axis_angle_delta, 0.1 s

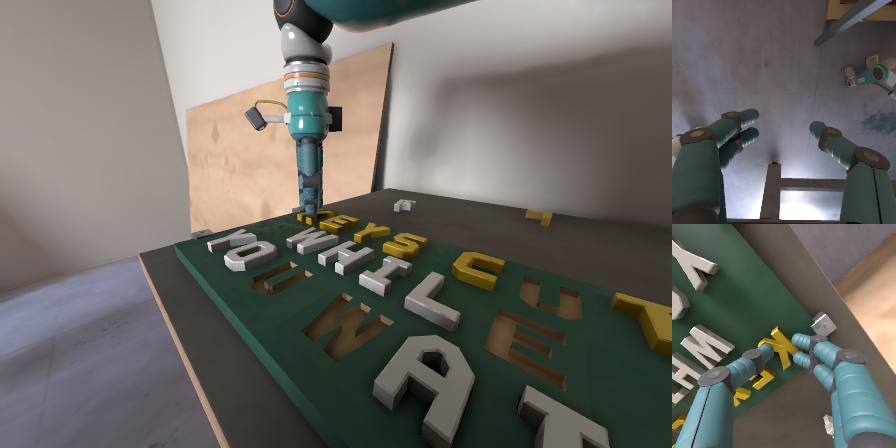R 489 182 44, 0 0 -100, 90 44 0, 20, tips 0 -20 146, 12 17 147, -12 18 147. L 251 636 153, 0 0 -100, -43 -90 0, 56, tips 0 37 145, 12 -35 147, -12 -36 146. Base. Camera 183 31 130, 88 32 -34, 34 -94 0

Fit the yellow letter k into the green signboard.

right position: 0.0 -0.1 0.8; rotation: 0.22 0.42 0.88 0.1; gripper: 3.0; thumb: 0.0 -0.7 0.0; index: 0.0 0.6 0.0; middle: 0.0 0.9 0.1
left position: 0.0 0.0 0.0; gripper: 5.6; thumb: 0.0 0.0 0.0; index: 0.0 -0.1 0.0; middle: 0.0 0.0 0.0
base: 0.0 0.0 0.0
